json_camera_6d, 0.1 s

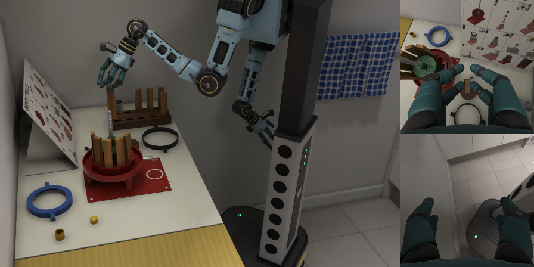R 322 14 2217, 65 55 52, 9 63 -77, 112, tips 19 -66 131, 19 66 131, -19 66 131, -19 -66 131. L -326 -169 1702, -52 83 18, -47 -46 75, 9, tips 19 13 131, 19 -13 131, -19 -11 130, -19 12 130. Base. Camera 1857, 3 -85 -52
{"right": {"position": [0.322, 0.014, 2.217], "rotation": [0.751, -0.554, -0.360, 0.094, 0.629, -0.772], "gripper": 0.112, "thumb": [0.019, -0.066, 0.131], "index": [0.019, 0.066, 0.131], "middle": [-0.019, 0.066, 0.131], "ring": [-0.019, -0.066, 0.131]}, "left": {"position": [-0.326, -0.169, 1.702], "rotation": [-0.710, -0.309, -0.633, -0.472, -0.457, 0.753], "gripper": 0.009, "thumb": [0.019, 0.013, 0.131], "index": [0.019, -0.013, 0.131], "middle": [-0.019, -0.011, 0.130], "ring": [-0.019, 0.012, 0.130]}, "base": [0.000, 0.000, 0.000]}

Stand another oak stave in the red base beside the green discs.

{"right": {"position": [0.322, 0.014, 2.217], "rotation": [0.751, -0.554, -0.360, 0.095, 0.629, -0.771], "gripper": 0.112, "thumb": [0.019, -0.066, 0.131], "index": [0.019, 0.066, 0.131], "middle": [-0.019, 0.066, 0.131], "ring": [-0.019, -0.066, 0.131]}, "left": {"position": [-0.329, -0.148, 1.634], "rotation": [-0.692, -0.294, -0.660, -0.518, -0.435, 0.737], "gripper": 0.009, "thumb": [0.019, 0.013, 0.131], "index": [0.019, -0.013, 0.131], "middle": [-0.019, 0.005, 0.122], "ring": [-0.019, -0.004, 0.122]}, "base": [0.000, 0.000, 0.000]}
